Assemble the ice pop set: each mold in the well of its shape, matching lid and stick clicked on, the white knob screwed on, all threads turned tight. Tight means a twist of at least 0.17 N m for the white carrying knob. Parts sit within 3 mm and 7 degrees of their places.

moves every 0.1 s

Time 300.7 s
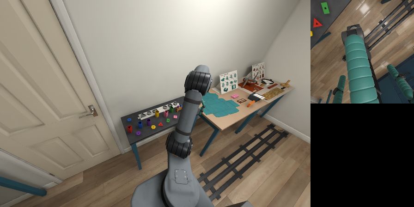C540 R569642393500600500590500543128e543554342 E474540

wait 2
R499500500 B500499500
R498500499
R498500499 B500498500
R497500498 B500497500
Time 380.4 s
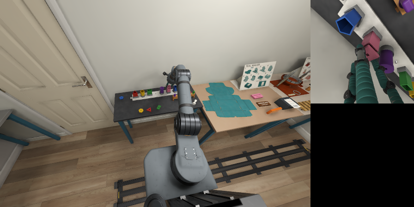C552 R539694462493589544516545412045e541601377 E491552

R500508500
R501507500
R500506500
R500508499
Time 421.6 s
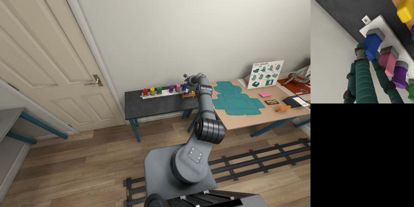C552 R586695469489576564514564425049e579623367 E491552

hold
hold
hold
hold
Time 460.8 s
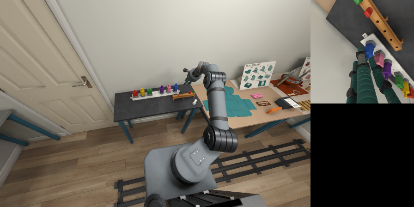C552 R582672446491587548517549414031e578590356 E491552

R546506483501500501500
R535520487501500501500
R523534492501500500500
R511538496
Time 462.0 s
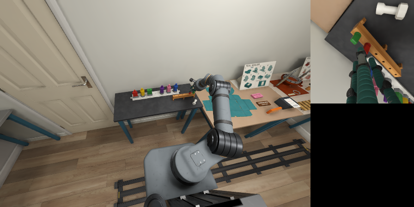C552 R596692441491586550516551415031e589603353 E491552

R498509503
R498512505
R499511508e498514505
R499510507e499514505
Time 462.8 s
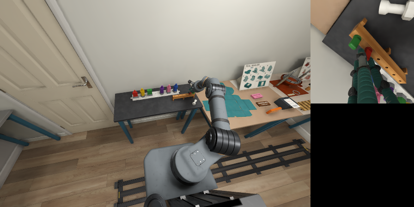C552 R595700445491586550516551416023e588611356 E491552

hold
hold
hold
hold
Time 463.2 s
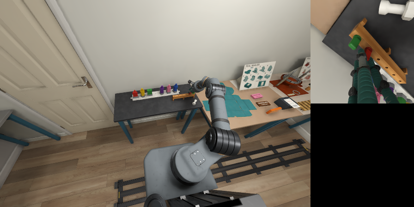C552 R595700445491586550516551416022e588611356 E491552

hold
hold
R500491500
R500481500
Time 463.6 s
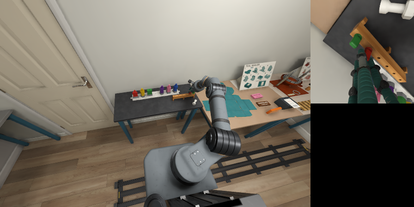C552 R595698444491586550516551416021e588610356 E491552

R500468500
R499458501
R495451500
R489449500
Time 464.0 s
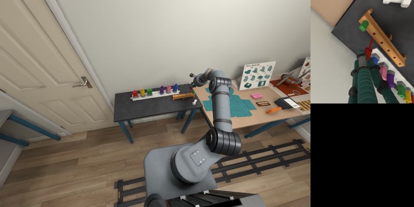C552 R593679445491586551516552416021e587598354 E491552

R478452499e486468493
R466460499
R455476500
R447488500
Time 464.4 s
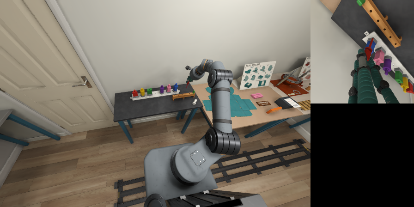C552 R578663445491586551516551416021e579584351 E491552

R443497500
R444500499
R444501499e469497503
R444500499500499500500e470500501
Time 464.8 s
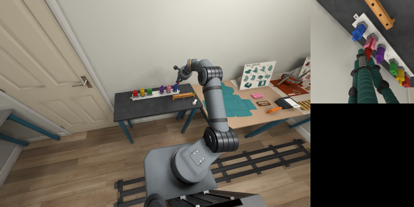C552 R554663444491586550516551416021e566580352 E491552

R445500499e469499504
R444500499e468499503
R445500500e468500503
R444500499
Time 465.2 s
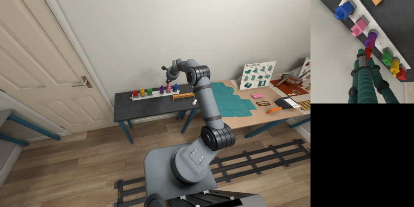C552 R530664444491586550517551416021e552580353 E491552

R445500499
R444500499
R445500500
R445501500
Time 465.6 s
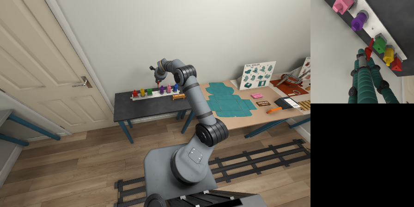C552 R505664444491586550517551416021e537582355 E491552

R445501499
R444500499
R445500499
R444500499
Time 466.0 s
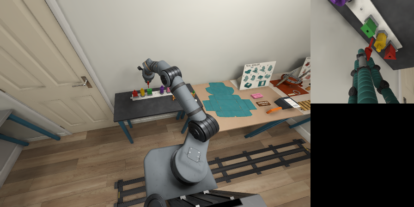C552 R484664444491586550517551416021e520586358 E491552

R445500500
R445500500
R446503499
R449507499
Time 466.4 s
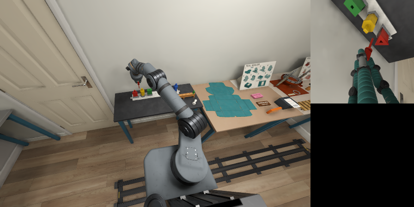C552 R458665444491586550517551415021e502592360 E491552

R459513500
R471519500
R484519501501499501500
R493515501
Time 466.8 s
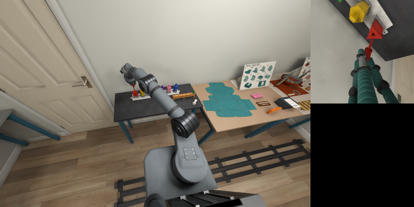C552 R447672444491586551517551416021e490600361 E491552

R499508500
hold
hold
hold
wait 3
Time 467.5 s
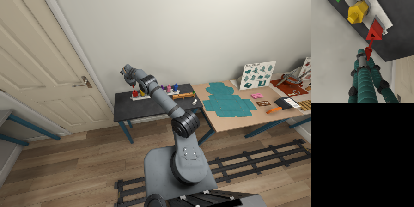C552 R447674444490586551517552416021e490601361 E491552

R500503501
R500507502
R501509502
R501509502500500499500
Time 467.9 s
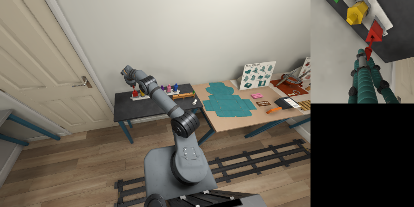C552 R447676444490586550517551416021e490603361 E491552

R501512501
R500515500
R500521500
R500525500
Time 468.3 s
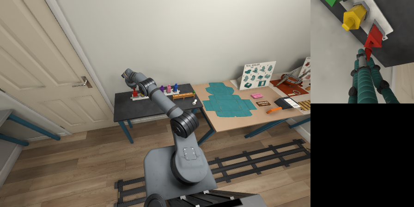C552 R447684444491586550518551416021e489607362 E491552

R500523500
R500518500e500515501
R500513500e501512500
R500510499
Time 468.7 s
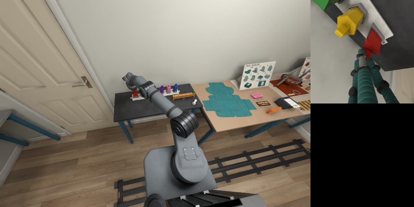C552 R447690445490585551517552416021e488613363 E491552

R501513499
R501517499
R501518499
hold
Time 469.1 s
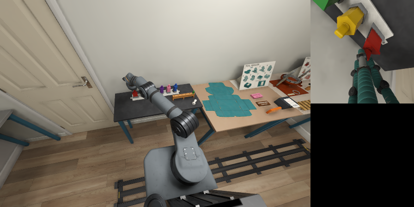C552 R446690446490585552517553417021e488614363 E491552

hold
R501509499
R501503499498501500510
R501501499
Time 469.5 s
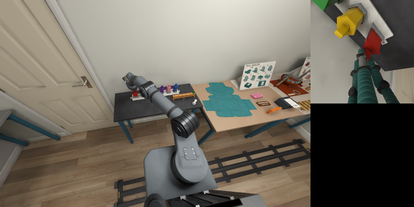C552 R447690444490586551517552416025e489613362 E491552

hold
hold
hold
hold
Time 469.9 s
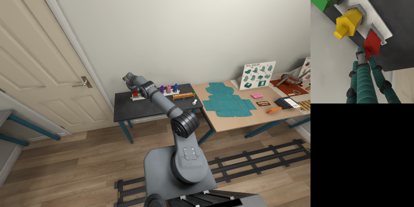C552 R447690444490586550517551416031e489613362 E491552

hold
R500491500
R500481500500500500505
R503470500
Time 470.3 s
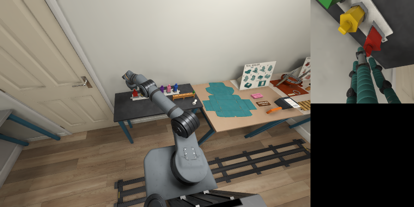C552 R447685444490586550517551416032e490610362 E491552

R509466499
R525471500
R543484500499500499500
R553493501
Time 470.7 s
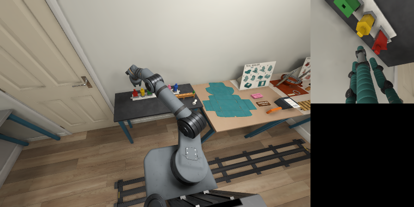C552 R460675444491586550517551416036e499599361 E491552

R554498501
R553500500
R553500500498500500500
R553500500
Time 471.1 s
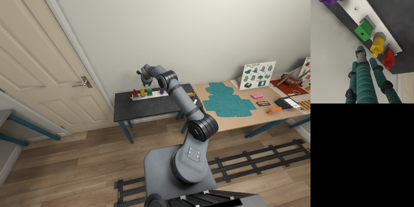C552 R484674444491586549517550415036e517593360 E491552

R553501501
R553501501499500500500
R553500500e536495497
R553500500499500500500
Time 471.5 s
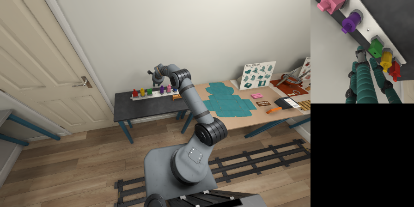C552 R507674444491587549517550415036e533589358 E491552

R554500500
R554499501499500500500
R552500500498500500500
R553500501
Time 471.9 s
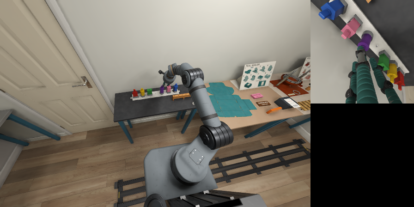C552 R530674444491588547517548414036e548586357 E491552

R554500501
R554500500
R553500500499500499500
R554500501e531506497
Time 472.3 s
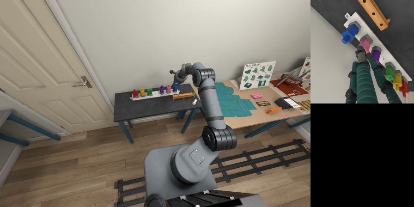C552 R553674444491588547518547414036e561586356 E491552

R553500501499500500500
R553499500
R553499500
R552500501499500500500
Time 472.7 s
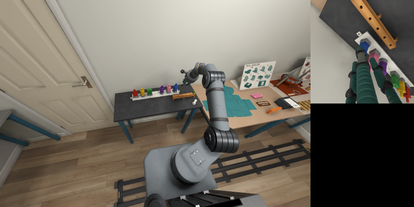C552 R576674444491589546517547413036e575589355 E491552

R553500501
R553501501
R552503500500501499500
R544514500
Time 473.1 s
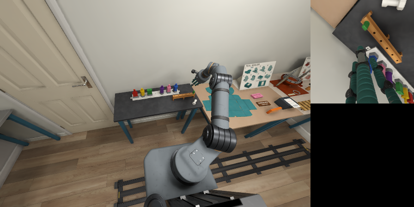C552 R599675444492589545517546413036e587593356 E491552

R533526501
R520532501
R509531501500500500500e506527503
R502524500
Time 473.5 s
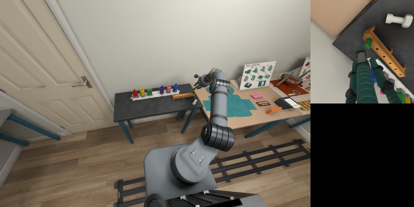C552 R606688444491589544517545412036e592605358 E491552

R501517500
R500509501
hold
R500500500
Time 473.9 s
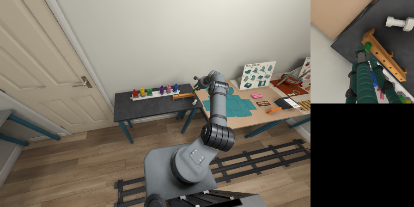C552 R606692444491589545517545413036e592608359 E491552

hold
hold
R499504500
R499509501
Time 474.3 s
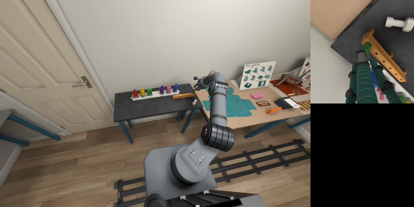C552 R606693444491589545517545413036e592609359 E491552

R498512502
R498512504
R499512505
R499511506499500500474
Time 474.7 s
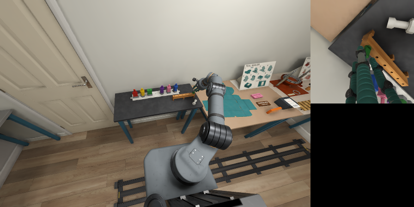C552 R605698446491589544517545412036e591613361 E491552

R500508504
R500505502
hold
hold
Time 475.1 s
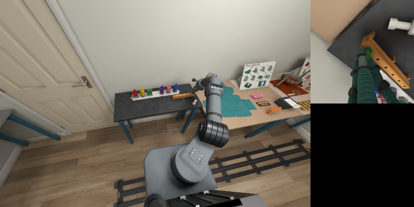C552 R605699447491590544517545412022e590616362 E491552

hold
hold
hold
hold
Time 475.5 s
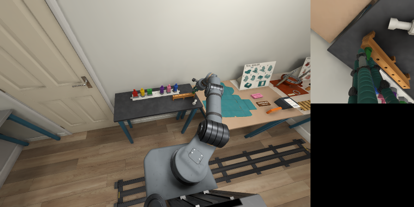C552 R605700447491590544517545412022e590616362 E491552

hold
R500491500
R500480500
R499467499
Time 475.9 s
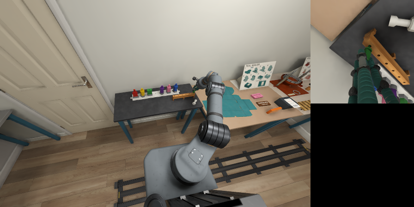C552 R605694447492589544517545412021e591613362 E491552

R498458499500500500500
R494451500
R486451501e492470495
R470465501e484472496
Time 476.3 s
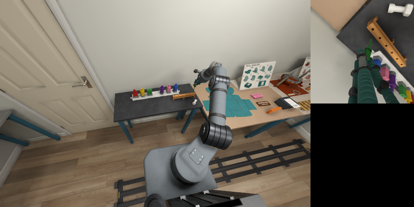C552 R601673447492589545517545412021e589599360 E491552

R454482501e476476497
R445493502e472483498
R444498502
R445500502
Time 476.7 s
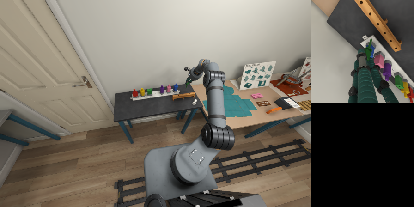C552 R578671448492589544517545412021e578591359 E491552

R444500502
R443500502
R444500502
R444499502
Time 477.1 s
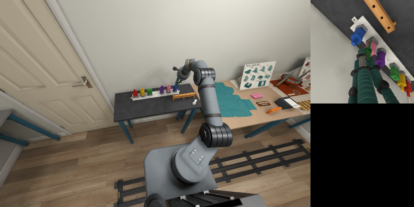C552 R557671449492589544517545412021e564587360 E491552

R444500501e467500504
R444500502e466502505
R445499502e466503506
R445499502e466505505
